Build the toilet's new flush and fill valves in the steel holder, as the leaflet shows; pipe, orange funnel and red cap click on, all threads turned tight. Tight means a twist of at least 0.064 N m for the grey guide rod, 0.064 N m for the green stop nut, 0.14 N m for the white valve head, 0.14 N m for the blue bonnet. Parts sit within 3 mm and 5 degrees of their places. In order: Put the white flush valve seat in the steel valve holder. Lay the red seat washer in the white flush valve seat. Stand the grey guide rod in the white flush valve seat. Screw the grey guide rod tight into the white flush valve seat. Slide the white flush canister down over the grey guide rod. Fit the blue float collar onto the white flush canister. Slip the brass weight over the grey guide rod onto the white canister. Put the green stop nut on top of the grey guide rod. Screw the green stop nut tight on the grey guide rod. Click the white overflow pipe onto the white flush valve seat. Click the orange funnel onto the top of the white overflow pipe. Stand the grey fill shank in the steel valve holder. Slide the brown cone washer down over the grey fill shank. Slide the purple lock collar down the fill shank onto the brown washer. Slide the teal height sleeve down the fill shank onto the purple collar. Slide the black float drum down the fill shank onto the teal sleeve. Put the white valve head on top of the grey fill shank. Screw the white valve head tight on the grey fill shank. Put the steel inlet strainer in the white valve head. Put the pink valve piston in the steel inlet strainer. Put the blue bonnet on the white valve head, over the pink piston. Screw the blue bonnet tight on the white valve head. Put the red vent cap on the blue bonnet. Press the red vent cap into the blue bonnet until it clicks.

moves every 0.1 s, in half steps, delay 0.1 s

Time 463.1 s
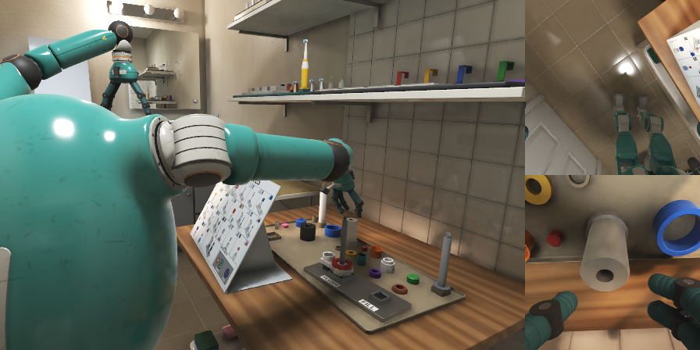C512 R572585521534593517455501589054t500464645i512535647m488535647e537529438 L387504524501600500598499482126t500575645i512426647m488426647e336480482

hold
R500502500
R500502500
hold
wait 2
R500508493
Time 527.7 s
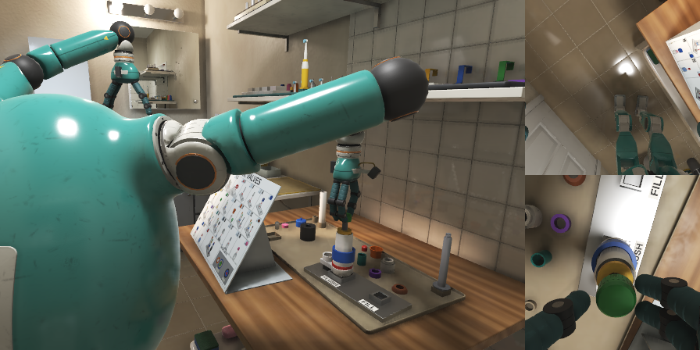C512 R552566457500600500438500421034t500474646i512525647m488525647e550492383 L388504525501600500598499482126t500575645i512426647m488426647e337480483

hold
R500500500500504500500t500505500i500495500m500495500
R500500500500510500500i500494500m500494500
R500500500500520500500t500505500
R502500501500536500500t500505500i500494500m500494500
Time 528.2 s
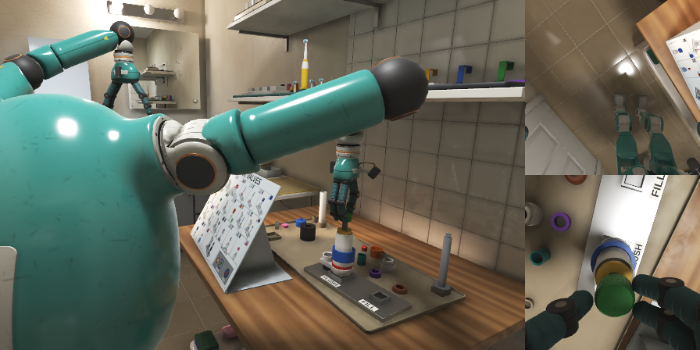C512 R552566457500600500434500425026t500478646i512521647m488521647e550492383 L388504525501600500598499482126t500575645i512426647m488426647e337480483

R502500501501568498500t500501500i500499500m500494500
R501502498501598498500t500501499i500498499m500499499
R501502498501612498500t500506498i500495498m500497498
R501500498503614499500t500511497i500492498m500495498
R500500500503614499500t500513495i500491497m500492497
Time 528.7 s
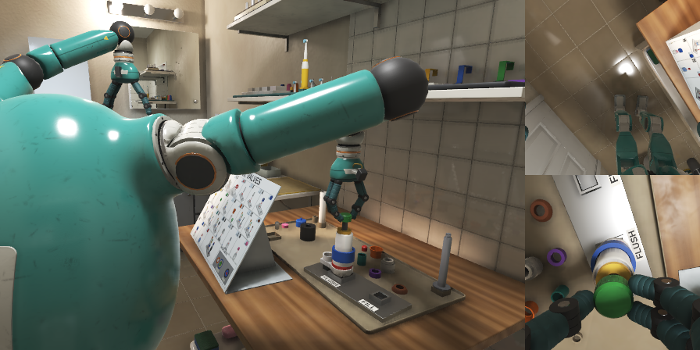C512 R552567457500600500400500505022t500480646i512520647m488518646e550492383 L388504525501600500598499482126t500575645i512426647m488426647e337480483

R500500500501616498500t500512496
R500500500501616498500i500490497
R501500498503614499500
R499500497503614499500
R498500499501610498500
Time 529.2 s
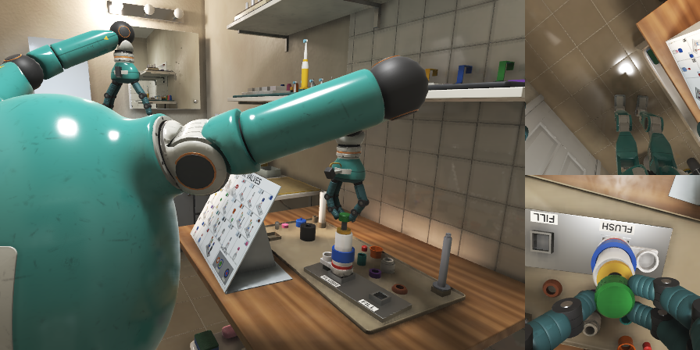C512 R552567456500600500449500586021t500481645i512520647m488518646e550491383 L388504525501600500598499482126t500575645i512426647m488426647e337480483

R497500501501586498500
R500500500500562500500
R500500500502550501500t500509497i500492498m500494499
R500500500503548499500t500507498i500493498m500495499
R498500499501548498500
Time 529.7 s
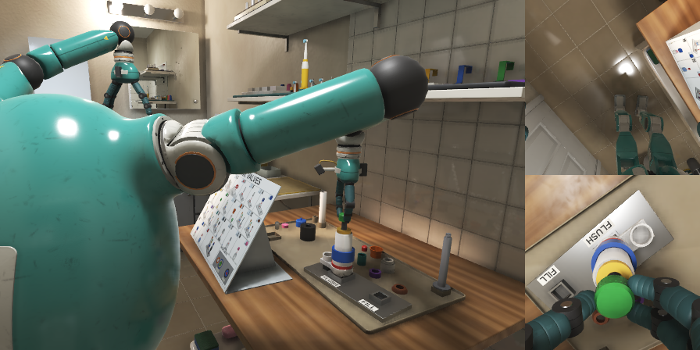C512 R552567456500600500515500599021t500481645i512520647m488518647e549491383 L388504525501600500598499482126t500575645i512426647m488426647e337480483

R497500501500548500500
R499500502500548500500t500508497
R500500500500546500500
R500500500500498500500t500510497i500491498m500493498
hold
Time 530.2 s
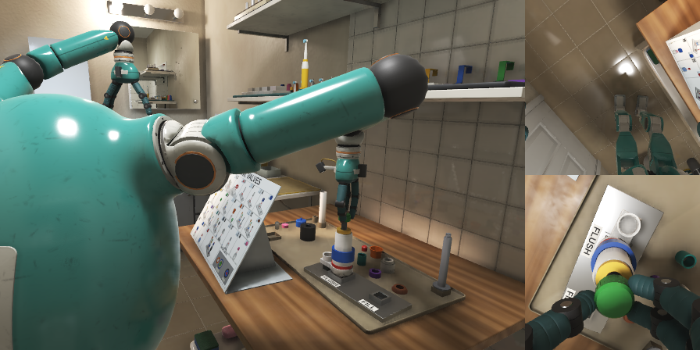C512 R552567456500600500549500587021t500480645i512520647m488517647e550491383 L388504525501600500598499482126t500575645i512426647m488426647e337480483

Ri500491497m500494498
hold
hold
R500500500500510500500t500508497i500492498m500495499
R500500500500522500500i500493498
R500500500500526500500
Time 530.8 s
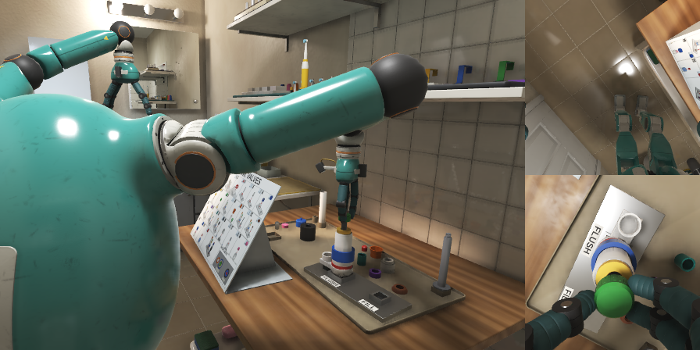C512 R552567456500600500550500587021t500480646i512520647m488517647e550491383 L388504525501600500598499482126t500575645i512426647m488426647e337480483

R499500502500524500500t500509497i500492498m500494498
R499500502500516500500t500510496i500491497
Rt500511496i500490497m500493497
hold
R500500500
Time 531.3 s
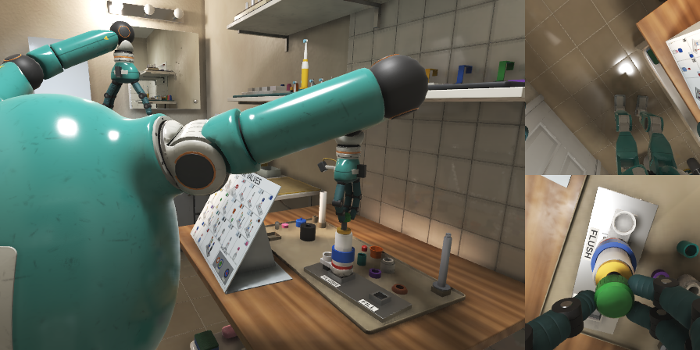C512 R552567456500600500562500579022t500480646i512520647m488518646e550491383 L388504525501600500598499482126t500575645i512426647m488426647e337480483

Rt500508497i500493498m500495498
Rt500503499i500497499m500498499
R500498500t500499500i500501500m500501500
R500496500t500498500i500502500m500502500
Rt500497500i500503500m500503500
R500492500t500496500i500504500m500504500
R499486502t500492500i500507500m500509500
R501472506500498500500t500494500i500505500
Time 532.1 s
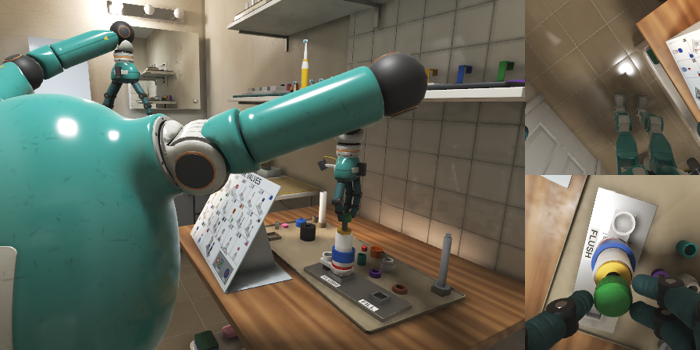C512 R552565456500600500562500579033t500474646i512525647m488523647e549490383 L388504525501600500598499482126t500575645i512426647m488426647e337480483

R505460513498492499500m500505500
R513460528498480496500
R519470544496466492500
R524494557494452491500
R527516567493444488500
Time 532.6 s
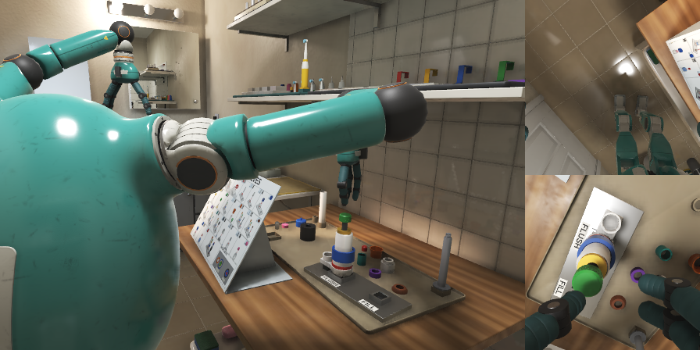C512 R557558467506600498534500594040t500470646i512528647m488528647e554507392 L388504525501600500598499482126t500575645i512426647m488426647e337480483

R526526568495446487500
R522524561498454489500
R513516535499472494500
R505506511499490497500
hold
